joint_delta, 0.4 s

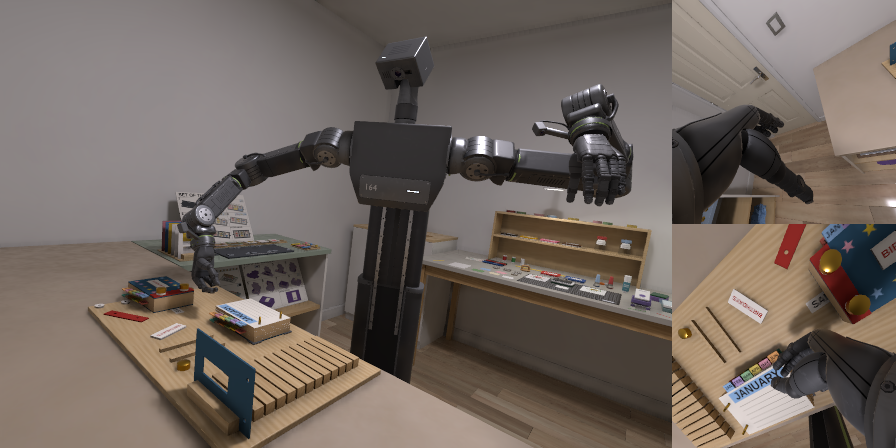R joints -44 70 12 97 105 -48 83, 335 -407 103, 28 87 -40, 4 -43 -90, 7, tips 13 30 104, 20 50 106, 6 50 105, -8 34 53, -19 34 47. L joints -45 82 68 133 80 -81 36, 395 360 419, 0 0 -100, -100 0 0, 81, tips 13 10 103, 18 -89 104, 3 -90 105, -11 -90 102, -24 -88 86. Torso joints 846. Base. Camera 1102 124 400, -96 -27 -12, -28 95 10

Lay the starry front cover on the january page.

R597394503500480608271501t500499500i500500500m500500500r500500501l501499503 B500500500
